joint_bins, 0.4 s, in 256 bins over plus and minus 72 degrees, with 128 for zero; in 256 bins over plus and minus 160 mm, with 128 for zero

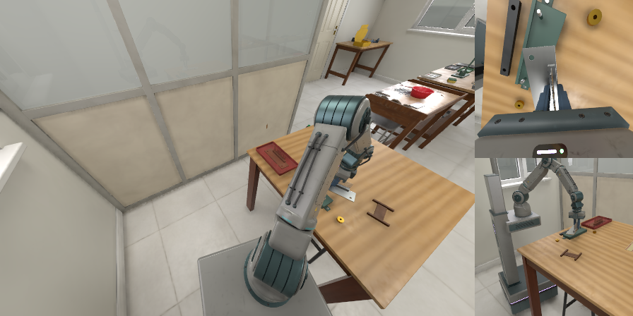R joints 45 42 -26 99 24 46 62, 302 -473 867, 0 1 -100, 60 -80 -1, 14. Torso joints 501. Base. Camera 1 125 1514, 67 -21 -71, -30 -96 0

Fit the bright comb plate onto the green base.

111 130 121 133 137 126 168 0 128 128 128 128
